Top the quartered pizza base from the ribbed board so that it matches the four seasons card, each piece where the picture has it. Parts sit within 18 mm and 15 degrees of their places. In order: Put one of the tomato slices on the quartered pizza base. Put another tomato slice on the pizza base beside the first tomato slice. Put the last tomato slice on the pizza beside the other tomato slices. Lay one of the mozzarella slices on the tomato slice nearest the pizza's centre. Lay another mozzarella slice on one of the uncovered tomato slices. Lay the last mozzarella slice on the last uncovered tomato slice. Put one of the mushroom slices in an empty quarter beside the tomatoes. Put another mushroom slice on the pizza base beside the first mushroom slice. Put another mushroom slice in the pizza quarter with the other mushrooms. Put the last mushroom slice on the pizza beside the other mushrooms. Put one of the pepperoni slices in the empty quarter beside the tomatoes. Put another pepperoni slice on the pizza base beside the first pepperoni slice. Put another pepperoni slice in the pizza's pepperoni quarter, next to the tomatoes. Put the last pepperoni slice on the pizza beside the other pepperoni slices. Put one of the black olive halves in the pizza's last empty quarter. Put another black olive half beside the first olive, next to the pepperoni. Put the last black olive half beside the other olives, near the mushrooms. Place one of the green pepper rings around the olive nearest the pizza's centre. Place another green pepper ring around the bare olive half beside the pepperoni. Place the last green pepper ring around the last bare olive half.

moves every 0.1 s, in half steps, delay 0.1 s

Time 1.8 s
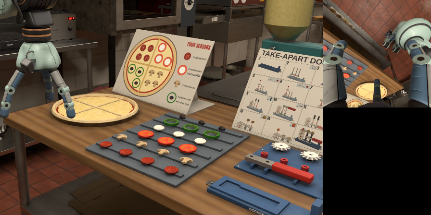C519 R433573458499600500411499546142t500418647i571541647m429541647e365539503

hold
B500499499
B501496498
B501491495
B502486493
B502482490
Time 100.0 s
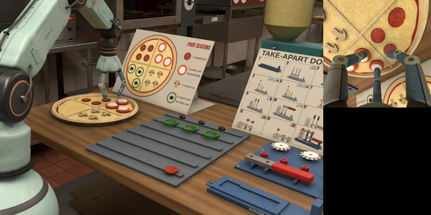C519 R455610603500600500535499594052t500466647i529517647m471517646e434510527

R543500399498506500500
R545500401498506500500
R545500401498506500500
R543500399498506500500
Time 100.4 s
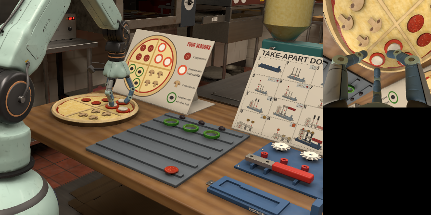C519 R464610581500600500539500592052t500466647i529517647m471517646e438498514

R543500399498506500500
R543500401498506500500
R543500401498506500500
R543500399498506500500
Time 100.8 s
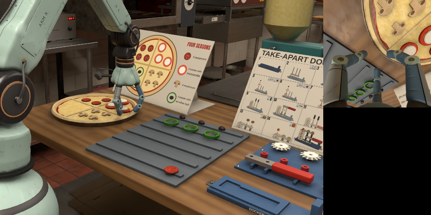C519 R474610559500600500543500590052t500466647i529517647m471517646e441490502

R543500399498508500500
R543500399498508498500
R545500399498506498500
R545500401498506500500
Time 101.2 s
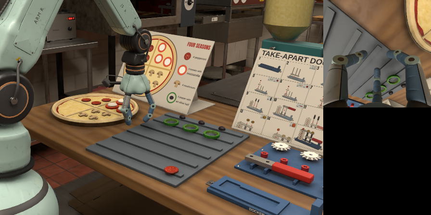C519 R484610534500600500549500587052t500466647i529517647m471517646e443484489

R543500401498506500500
R543500401498506498500
R543500401498506498500
R545500399498506500500
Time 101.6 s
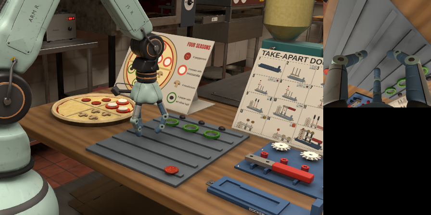C519 R492610514500600500552500585052t500466647i530517647m471517646e444482482

R545500399498506500500
R545504399498506500500
R545506401498506498500
R540510411498506498500
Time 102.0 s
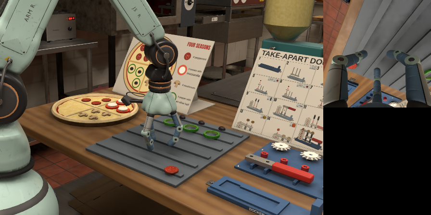C519 R502610492499600501556500583052t500466647i530517647m471517646e448482475

R533512424498506500500
R526510444498506500500
R519504463498506500500
R509500485
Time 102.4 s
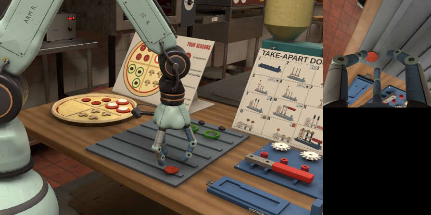C519 R509612476500600501560500580052t500466647i530517647m471517646e453483470

R502500496
hold
hold
R500516500
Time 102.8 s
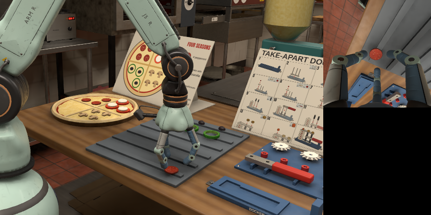C519 R510612473500600500561500579052t500466647i530517647m471517646e454483469

R500530498t500501500i499499500m501500500
R502532498t500504499i494497498m505497499
R500524500t500505500i496497500m504498500
R500514502t500512500i490494500m510494500
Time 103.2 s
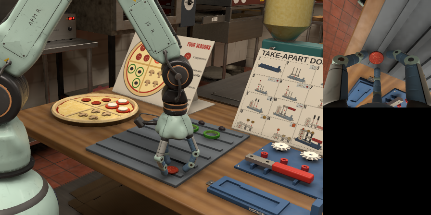C519 R510619473500600500561500579045t500469646i526515646m474516646e458486470

R500508500t500511501i491495501m509494501
Rt500502499i497499499m503498499
Rt500507497i493496497m506496497
Rt500510495i489493494m510493494
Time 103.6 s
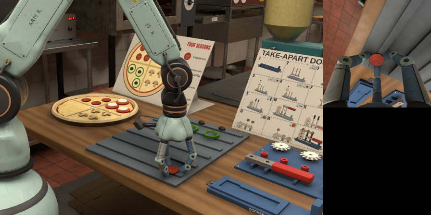C519 R510619473500600500561501579036t500473647i522513647m478513647e459486470

hold
R500500502t500510497i491494496m509495496
R500484502
R497466508
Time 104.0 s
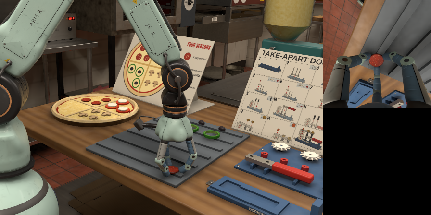C519 R510619473499600500561500579032t500475646i520512646m480512645e459486470

R486458529500496498500
R474462552500490500500
R465476576500488500500
R455490593500488500500
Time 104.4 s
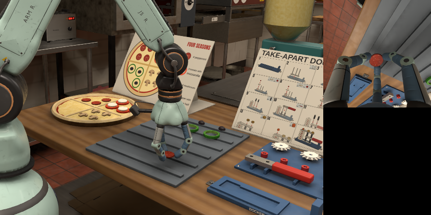C519 R506611481500600500557500582030t500476646i519511645m481512645e451482471

R451498601500488502500
R453500601502488502500
R453500599502488500500
R451500599502488500500
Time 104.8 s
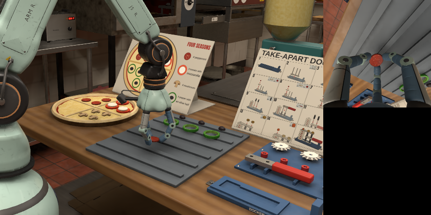C519 R496610503500600499549501587029t500476646i519511645m481512645e445481478

R451500601502488502500
R453500601502488502500
R453502601502488502500
R451502601502488502500
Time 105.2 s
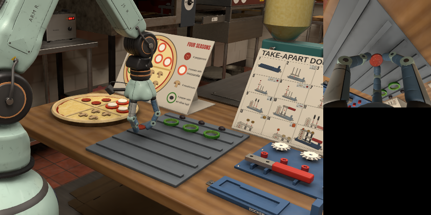C519 R486610525501600499541501591029t500476646i519511645m481512645e442482485

R451500601502488500500
R453500601502488500500
R453500599502488502500
R453500601502488502500
